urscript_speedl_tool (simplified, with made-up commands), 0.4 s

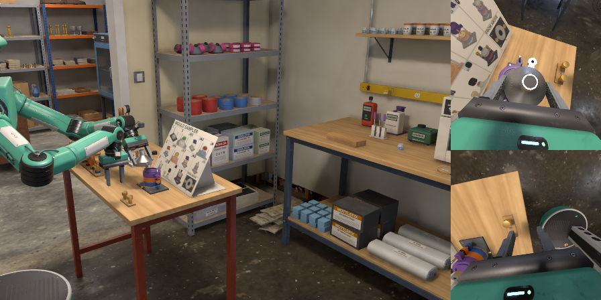R -466 661 1646, -2 100 0, -81 -1 -59, 48. L -390 648 1875, 44 78 -45, -72 0 -70, 83. Base. Camera 788, 0 30 95, 100 0 0

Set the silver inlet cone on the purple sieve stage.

right: speedl(in_tool([0.000, 0.000, 0.000, 0.00, 0.00, 0.00]), a=5)
right: rq_move(144)
left: speedl(in_tool([0.018, -0.065, 0.041, 0.00, 0.00, -0.01]), a=5)
left: rq_move(86)
set_base([0.000, 0.000, 0.000])
